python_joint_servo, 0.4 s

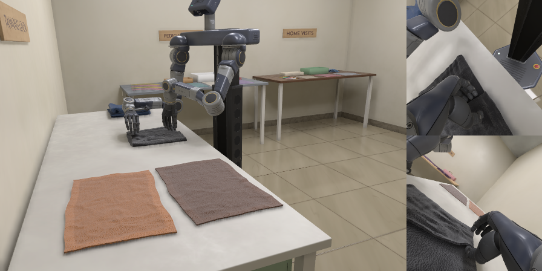R joints 26 13 -12 81 71 -78 -84, 498 -116 848, 28 47 -84, 36 76 54, 37, tips 15 21 125, 21 73 125, 4 72 125, -13 73 122, -28 74 109. L joints 8 48 -83 98 54 -92 -32, 299 -34 849, 19 40 -90, 38 81 44, 36, tips 15 -21 124, 21 -72 125, 4 -72 125, -13 -73 121, -27 -75 109. Torso joints 599. Base. Camera 1406 1271 1301, -68 -67 -28, -69 72 -3
right.servo_j([0.448, 0.220, -0.205, 1.421, 1.243, -1.361, -1.472])
right.gripper.move(0.037)
right.move_thumb(0.015, 0.021, 0.125)
right.move_index(0.021, 0.073, 0.125)
right.move_middle(0.004, 0.072, 0.125)
right.move_ring(-0.013, 0.073, 0.122)
right.move_little(-0.028, 0.074, 0.109)
left.servo_j([0.139, 0.830, -1.440, 1.714, 0.939, -1.605, -0.553])
left.gripper.move(0.036)
left.move_thumb(0.015, -0.021, 0.124)
left.move_index(0.021, -0.072, 0.125)
left.move_middle(0.004, -0.072, 0.125)
left.move_ring(-0.013, -0.073, 0.121)
left.move_little(-0.027, -0.075, 0.109)
torso.move(0.599)
base.move(0.000, 0.000, 0.000)

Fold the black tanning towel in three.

right.servo_j([0.509, 0.269, -0.209, 1.587, 1.045, -1.557, -1.285])
right.move_thumb(0.015, 0.020, 0.125)
right.move_index(0.021, 0.073, 0.126)
right.move_middle(0.005, 0.073, 0.125)
left.servo_j([0.066, 0.817, -1.338, 1.729, 1.005, -1.551, -0.530])
left.move_index(0.021, -0.073, 0.125)
left.move_ring(-0.013, -0.073, 0.122)
